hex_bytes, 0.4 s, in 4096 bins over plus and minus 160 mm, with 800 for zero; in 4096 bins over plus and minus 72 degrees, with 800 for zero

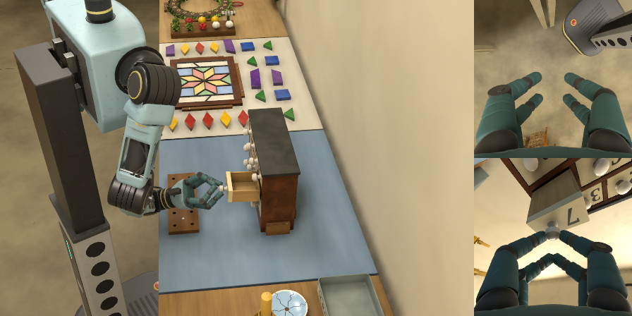R -62 1057 1140, 92 -37 -11, -9 -48 87, 14, tips 18 -15 130, 19 15 130, -19 5 127, -19 -5 126. L -513 1076 1586, 10 99 -3, -24 0 -97, 30, tips 18 23 131, 19 -23 131, -19 -23 131, -19 23 131. Base. Camera 1215, 0 64 77, 100 0 0

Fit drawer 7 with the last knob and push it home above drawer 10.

83D7FB85B7FE812804FFF80B80080C800800800800800800800800800800800800800800800B95800800800800800800800800800800800800800800800
